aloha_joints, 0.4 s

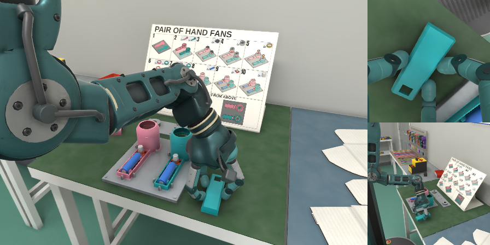R joints -14 -19 99 -41 -73 -95, 286 -18 18, 0 0 -100, -49 87 0, 33, tips 0 -35 153, 17 10 149, -17 10 149. Torso joints 808. Base. Camera -22 -266 422, 59 62 -51, 72 -69 0
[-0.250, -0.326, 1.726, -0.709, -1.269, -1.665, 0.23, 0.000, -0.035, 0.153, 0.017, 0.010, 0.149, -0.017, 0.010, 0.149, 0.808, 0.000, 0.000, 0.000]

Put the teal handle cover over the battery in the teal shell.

[-0.590, -0.321, 1.883, -0.692, -1.638, -1.491, 0.12, 0.000, -0.015, 0.145, 0.006, 0.003, 0.142, -0.006, 0.003, 0.142, 0.808, 0.000, 0.000, 0.000]
